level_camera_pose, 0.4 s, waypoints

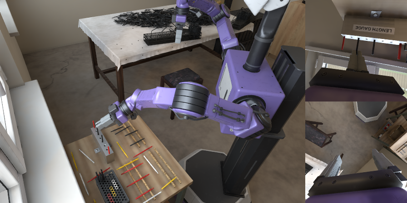R 161 453 1064, 0 100 0, -16 0 -99, 94. L -199 671 606, -82 50 -29, 34 1 -94, 4. Camera 789, 3 65 76, 100 -4 0
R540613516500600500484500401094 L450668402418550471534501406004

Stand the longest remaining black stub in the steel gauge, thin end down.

L450669402419550470534500406000
